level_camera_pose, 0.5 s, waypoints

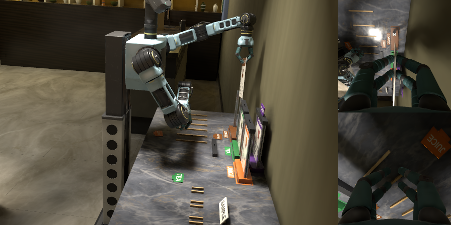R 107 715 1781, 0 100 0, -66 0 75, 14, tips 18 -15 131, 19 15 131, -19 15 131, -19 -15 132. L 422 361 1890, -1 99 -11, 100 0 -8, 0, tips 19 8 129, 19 -7 129, -19 -7 129, -19 7 129. Base. Camera 782, 2 34 94, 100 -5 0
R527679695500600500434500575014t500500500i500500500m500500500r500500500 L606590723499599489600500492000t500500500i500500500m500500500r500500500 B500500500

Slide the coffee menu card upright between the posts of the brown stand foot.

Rt500501500i500501500 L606585720500600506600500493000t500495498i500508496m500511496r500490496
